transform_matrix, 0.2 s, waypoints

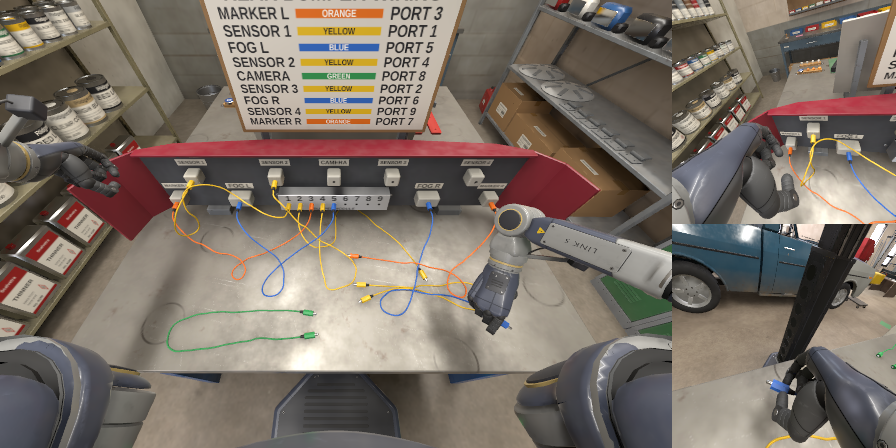R 260 -365 876, -25 -28 -93, -74 67 -1, 2, tips 18 34 106, 18 58 108, 7 45 62, -10 43 56, -22 42 51. L 473 446 1104, 19 -32 -93, -87 -50 0, 15, tips 18 -26 106, 17 -69 107, 6 -44 74, -10 -41 66, -22 -40 59. Base. Head 0 52. Camera 107 0 1436, 61 0 -79, 0 -100 0
right matrix: -0.626 -0.740 -0.246 0.260 -0.686 0.672 -0.278 -0.365 0.371 -0.005 -0.929 0.876; gripper: 0.002; thumb: 0.018 0.034 0.106; index: 0.018 0.058 0.108; middle: 0.007 0.045 0.062; ring: -0.010 0.043 0.056; little: -0.022 0.042 0.051
left matrix: 0.463 -0.866 0.188 0.473 -0.803 -0.500 -0.324 0.446 0.375 -0.001 -0.927 1.104; gripper: 0.015; thumb: 0.018 -0.026 0.106; index: 0.017 -0.069 0.107; middle: 0.006 -0.044 0.074; ring: -0.010 -0.041 0.066; little: -0.022 -0.040 0.059
base: 0.000 0.000 0.000
head: -0.002 0.908

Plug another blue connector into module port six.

right matrix: -0.544 -0.821 -0.175 0.274 -0.760 0.570 -0.313 -0.344 0.357 -0.037 -0.933 0.881; gripper: 0.000; thumb: 0.019 0.042 0.102; index: 0.019 0.050 0.103; middle: 0.007 0.044 0.063; ring: -0.010 0.043 0.055; little: -0.021 0.042 0.051
left matrix: 0.463 -0.866 0.189 0.473 -0.803 -0.500 -0.325 0.446 0.375 -0.001 -0.927 1.104; index: 0.017 -0.069 0.108; little: -0.021 -0.040 0.059
head: -0.005 0.907
